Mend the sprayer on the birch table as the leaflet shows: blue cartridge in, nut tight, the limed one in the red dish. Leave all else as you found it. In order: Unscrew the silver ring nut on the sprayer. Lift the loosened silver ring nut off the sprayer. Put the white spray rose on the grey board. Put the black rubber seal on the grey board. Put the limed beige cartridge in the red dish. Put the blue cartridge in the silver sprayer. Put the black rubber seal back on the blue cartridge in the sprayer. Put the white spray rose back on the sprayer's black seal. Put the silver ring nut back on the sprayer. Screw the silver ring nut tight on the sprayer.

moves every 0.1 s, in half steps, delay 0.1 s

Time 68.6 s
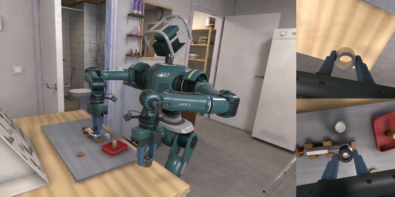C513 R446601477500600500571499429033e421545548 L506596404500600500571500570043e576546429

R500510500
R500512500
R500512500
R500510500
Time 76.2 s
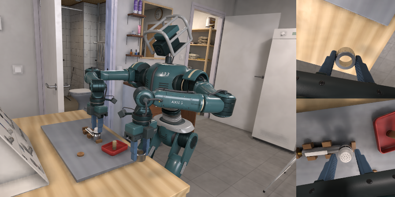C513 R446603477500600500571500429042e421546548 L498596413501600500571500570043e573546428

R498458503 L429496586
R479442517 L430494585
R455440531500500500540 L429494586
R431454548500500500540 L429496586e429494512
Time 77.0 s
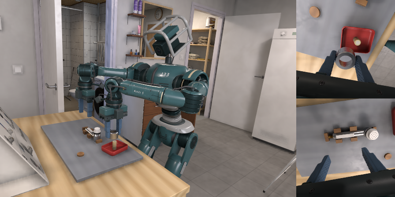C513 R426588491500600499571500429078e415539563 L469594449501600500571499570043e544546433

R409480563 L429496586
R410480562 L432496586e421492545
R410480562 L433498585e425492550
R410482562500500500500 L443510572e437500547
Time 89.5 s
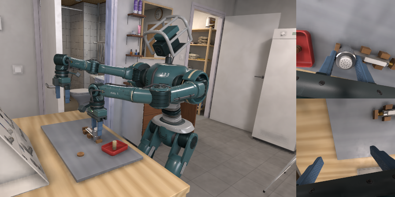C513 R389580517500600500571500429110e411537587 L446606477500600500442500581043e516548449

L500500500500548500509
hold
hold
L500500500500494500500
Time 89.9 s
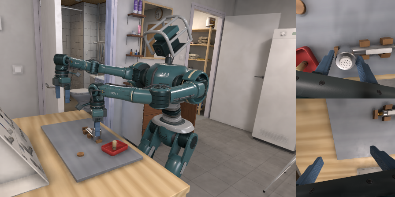C513 R389580517500600500571500429110e411537587 L446606477500600500468500595052e516549449

L500500500500470500500
L500500500500440500500e500498500
L500500500500412500500
L500500500500394500500e501498498
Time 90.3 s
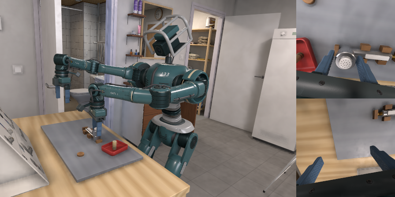C513 R389579517500600500571500429110e411537587 L446606477500600500441500581052e516549449

L502502501498388499500
L500500500498386499500
L499498502500386500500e500498500
L500500500500384500500
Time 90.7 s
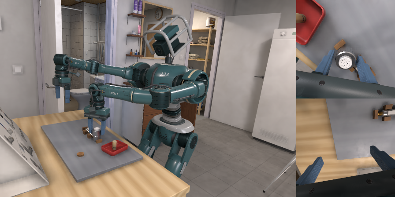C513 R389580517500600500571500429110e411537587 L446606477500600500401500513052e516549449

L500500500500386500500
L500500500500386500500
L500500500500386497500e499496502
L500500500500386497500
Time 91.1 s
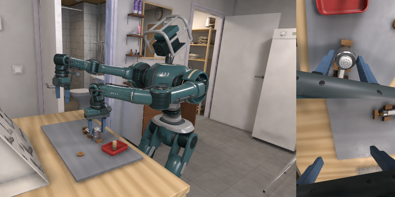C513 R389580517500600500571500429110e411537587 L446606477500600500424500435052e517550449

L500500500500386500500
L500500500500386500500
L501500498500386500500e501498498
L500500500500384500500
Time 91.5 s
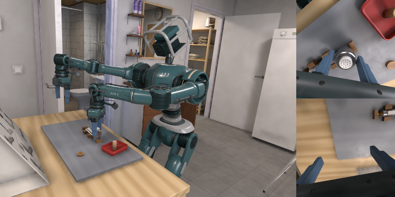C513 R389580517500600500571500429110e411537587 L446606477500600500497500400052e516550449

L500500500500384500500
L500500500501384498500
L500500500500386497500e499498502
L500500500498386499500
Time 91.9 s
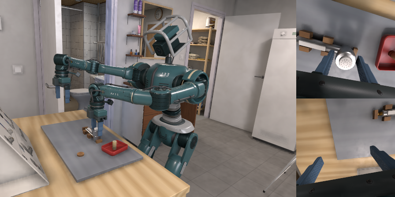C513 R389580517500600500571500429110e411537587 L446606477500600501572500431052e517550449

L500500500500384500500
L500500500500388500500
L500500500500400500500
L499500502500420500500
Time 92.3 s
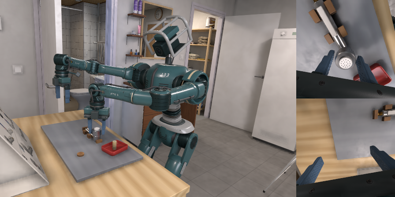C513 R389580517500600500571500429110e411538587 L446606477500600500600500505052e517551449

L500500500500454500500
hold
hold
L500500500500500500460
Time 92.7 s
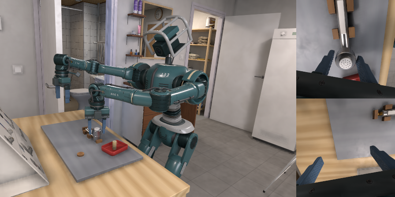C513 R389580517500600500571500429110e411538587 L446606477500600500594500533052e517552449

L500500500500500500460
L500500500500500500460
L500500500500502500460
L500500500500502500490
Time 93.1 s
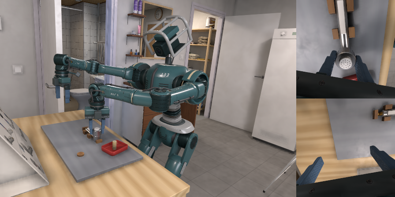C513 R389580517500600500571500429110e411538587 L446606477500600500594500533043e517552449

L500500500500500500490
L500500500500500500490e500494500
Le500492500
hold
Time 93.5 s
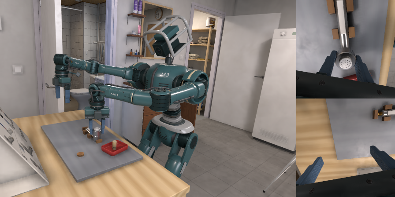C513 R389579517500600500571500429110e411537587 L446606477500600500595500533042e517551449

hold
hold
hold
L500500500500530500500
L500500500500564500500
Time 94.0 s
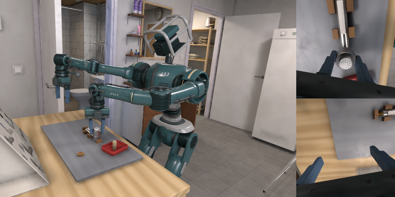C513 R389580517500600500571500429110e411537587 L446606477500600500595500531042e517551449

L500500500500592500500
L500500500500606500500
L500500500500614500500e500494500
L500500500502614501500
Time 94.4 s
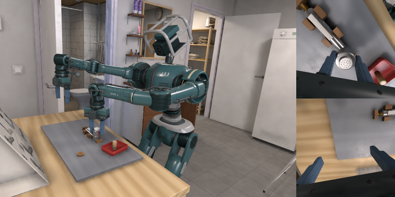C513 R389580517500600500571500429110e411537587 L446606477500600500593500464042e516551450

L500500500502614501500
L500500500502616501500e501496498
L500500500502616501500
L499500502502614501500
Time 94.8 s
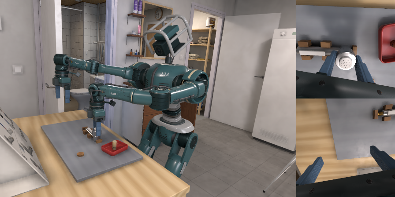C513 R389580517500600500571500429110e411537587 L446606477500600500536500407042e516550449

L499500502502614501500e500496500
L499500502502616501500
L499500502502616501500
L500500500502616501500
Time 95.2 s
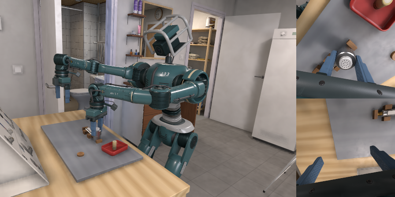C513 R389580517500600500571500429110e411537587 L446606477500600500455500411042e516549450

L502500501502616501500e502492497
L502500501502614501500
L502500501500614500500
L500500500500614500500
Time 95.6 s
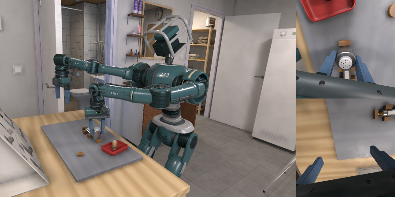C513 R389580517500600500571500429110e411537587 L446606477500600500404500473042e516549449

L500500500500616500500
L500500500500614500500e500494500
L500500500500614500500
L500500500500612500500
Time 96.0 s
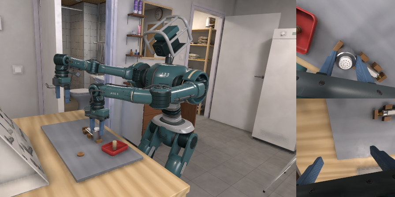C513 R389580517500600500571500429110e411537587 L446607477500600500415500553042e516549449

L500500500500600500500
L500500500500580500515e500492500
L500500500500548500510
hold
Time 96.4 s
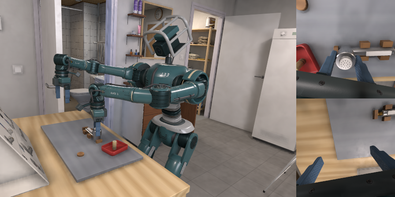C513 R389580517500600500571500429110e411537587 L446607477500600500465500594042e516548449

hold
L500500500500500500500
hold
hold
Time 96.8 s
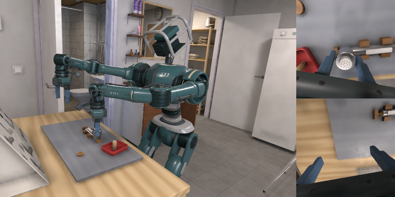C513 R389580517500600500571500429110e411537587 L446607477500600500469500595051e516548449

hold
L501500498500494500500
L500500500500470500500
L500500500500440500500
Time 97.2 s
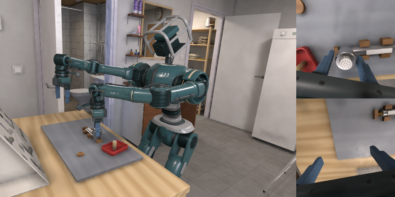C513 R389580517500600500571500429110e411537587 L446607477500600500465500594052e516548449

L500500500500412500500
L500500500500396500500
L500500500498388499500e499498502
L500500500500384497500
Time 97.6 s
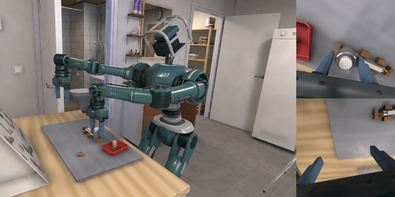C513 R389580517500600500571500429110e411537587 L446607477499600500415499553052e517549449

L500498500500384500500
L500500500500386500500e500502500
L500500500500386500500
L500502500500386500500
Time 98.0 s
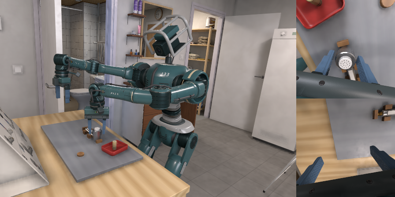C513 R389579517500600500571500429110e411537587 L446606477500600500404500472052e517549449

L500502500501386498500e500502500
L500500500501386498500
L500498500498386499500
L500500500498384499500e500496500
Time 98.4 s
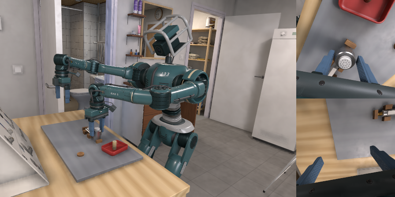C513 R389580517500600500571500429110e411537587 L446607477500600500456500410052e517549449

L500500500500386500500
L500498500500386500500
L500500500500384500500
L500500500501386498500
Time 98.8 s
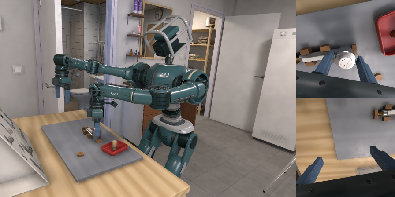C513 R389580517500600500571500429110e411537587 L446606477500600500537500407052e517550449

L500500500501386498500e500498500
L500500500500386500500
L500500500498384499500
L500500500498388499500
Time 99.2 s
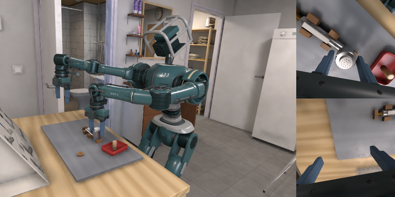C513 R389580517500600500571500429110e411537587 L446606477500600500593500464052e516550449

L500500500500402500500
L500500500500420500500e500500500
L500500500500452500500
hold
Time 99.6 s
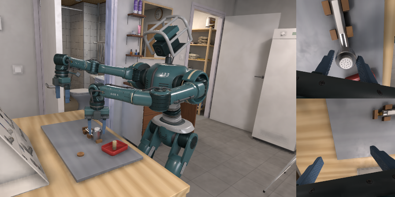C513 R389579517500600500571500429110e411537587 L446606477500600500596500529052e516551449

hold
L501500498500502500460
L501500498500500500460
L500500500500500500460
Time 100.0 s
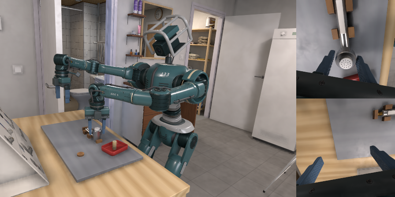C513 R389580517500600500571500429110e411537587 L446607477500600500595500531046e517551449

L499500502500500500460
L499500502500500500490
L500500500500500500490
L500500500500500500490
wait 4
L499500502500520500500
L499500502500544500500
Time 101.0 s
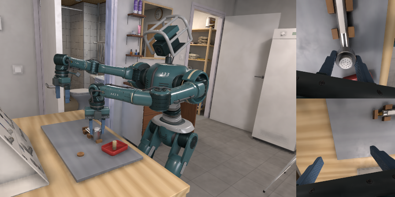C513 R389580517500600500571500429110e411537587 L446606477500600500595500531042e517551449

L500500500500574500500
L500500500500598500500e500496500
L500500500500612500500
L500500500502616501500
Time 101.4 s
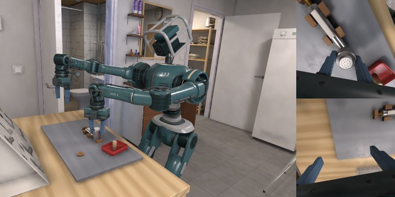C513 R389580517500600500571500429110e411537587 L446607477500600500596500473042e516551449

L500500500502614501500e501496498
L500500500500614500500
L500500500500616500500
L500500500502614501500e497494500
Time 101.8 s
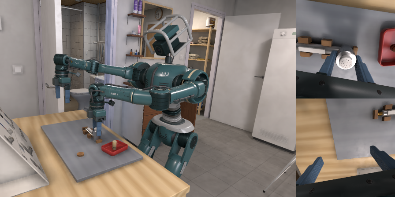C513 R389580517500600500571500429110e411537587 L446607477500600500544500410042e516550449

L500500500502614501500
L500500500502616501500
L500500500500616500500
L500500500500616500500e500498500
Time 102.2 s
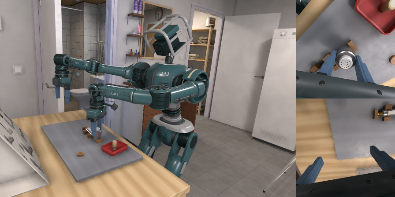C513 R389580517500600500571500429110e411537587 L446607477500600500463500407042e516550449

L500500500502614501500
L500500500502614501500
L500500500502614501500e501494498
L500500500500616500500
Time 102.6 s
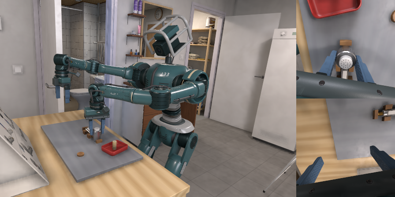C513 R389580517500600500571500429110e411537587 L446607477500600500407500464042e516550449

L500500500499616502500
L500500500502610501500
L500500500500588500500e500494500
L500500500500564500500
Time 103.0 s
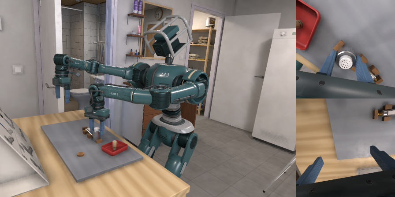C513 R389580517500600500571500429110e411537587 L446607477500600500409500542042e516549449

L500500500500554500500
L500500500500554500500
L500500500502558501500
L499500502502560501500
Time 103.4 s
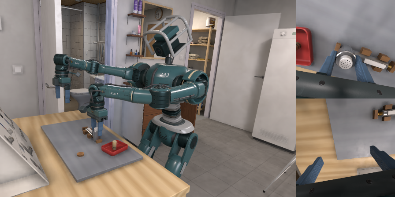C513 R389580517500600500571500429110e411537587 L446607477500600500433500575042e516549449

L499500502500558500500
L499500502502554501500e500496500
L499500502502536501500
L499502502500518500500
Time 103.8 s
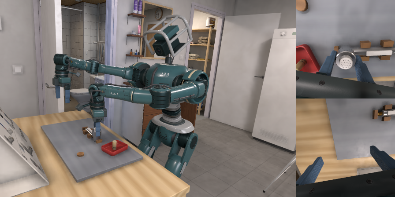C513 R389579517500600500571500429110e411537587 L446607477500600500466500594043e516549449

hold
hold
L499502502500504500519
hold
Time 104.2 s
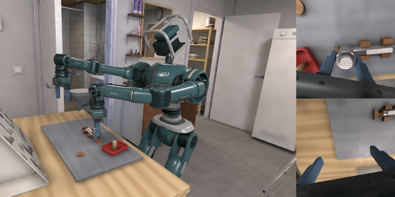C513 R389580517500600500571500429110e411537587 L446607477500600500469500595044e516548449

hold
hold
L501496498
L500480500
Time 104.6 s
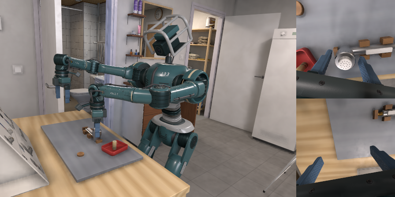C513 R389580517500600500571500429110e411537587 L446607477500600500470500595062e516548450

L500460500
L504438498
L513424493500500500540
L534428476500500500540
